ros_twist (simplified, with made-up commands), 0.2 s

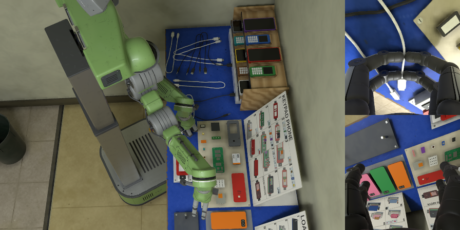R 98 -601 1006, 0 0 -100, 70 71 0, 126, tips 18 -74 147, 18 74 147, -18 74 147, -18 -74 147. L 219 -217 795, 0 0 -100, 29 -96 0, 0, tips 19 10 128, 18 -6 127, -18 -8 128, -18 8 128. Base. Camera -124 -968 2527, 17 44 -88, 88 -47 -6

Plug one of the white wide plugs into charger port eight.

right_twist: {linear: {x: 0.000, y: 0.000, z: 0.000}, angular: {x: 0.00, y: 0.00, z: 0.00}}
right_gripper: {position: 0.126}
right_thumb: {thumb_x: 0.000, thumb_y: 0.000, thumb_z: 0.000}
right_index: {index_x: 0.000, index_y: 0.000, index_z: 0.000}
right_middle: {middle_x: 0.000, middle_y: 0.000, middle_z: 0.000}
right_ring: {ring_x: 0.000, ring_y: 0.000, ring_z: 0.000}
left_twist: {linear: {x: 0.000, y: 0.000, z: 0.000}, angular: {x: 0.00, y: 0.00, z: 0.00}}
left_gripper: {position: 0.000}
left_thumb: {thumb_x: 0.000, thumb_y: 0.002, thumb_z: 0.010}
left_index: {index_x: 0.000, index_y: -0.014, index_z: 0.010}
left_middle: {middle_x: 0.000, middle_y: -0.014, middle_z: 0.011}
left_ring: {ring_x: 0.000, ring_y: 0.011, ring_z: 0.011}
cmd_vel: {linear: {x: 0.000, y: 0.000}, angular: {z: 0.00}}
